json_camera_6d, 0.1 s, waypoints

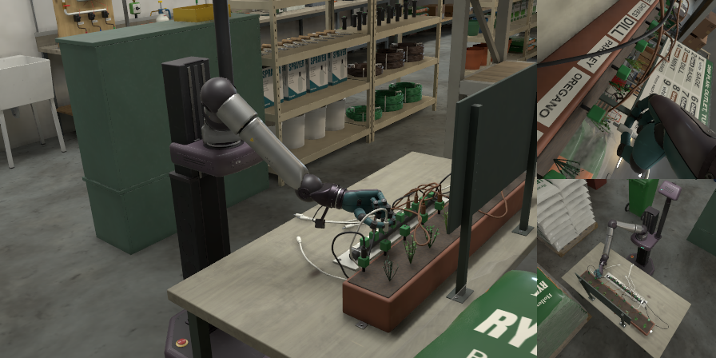R 304 119 1419, 47 50 -73, 88 -18 44, 1, tips 18 36 106, 19 58 108, 7 45 62, -11 44 56, -23 43 50. Base. Camera 845, -6 -92 -38
{"arm": {"position": [0.304, 0.119, 1.419], "rotation": [-0.085, 0.849, 0.522, 0.879, -0.183, 0.440], "gripper": 0.001, "thumb": [0.018, 0.036, 0.106], "index": [0.019, 0.058, 0.108], "middle": [0.007, 0.045, 0.062], "ring": [-0.011, 0.044, 0.056], "little": [-0.023, 0.043, 0.050]}, "base": [0.000, 0.000, 0.000]}

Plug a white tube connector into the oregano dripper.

{"arm": {"position": [0.304, 0.129, 1.423], "rotation": [-0.086, 0.845, 0.528, 0.878, -0.186, 0.441], "gripper": 0.000, "thumb": [0.018, 0.043, 0.103], "index": [0.020, 0.050, 0.103], "middle": [0.007, 0.045, 0.062], "ring": [-0.010, 0.043, 0.056], "little": [-0.022, 0.043, 0.050]}, "base": [0.000, -0.001, 0.000]}
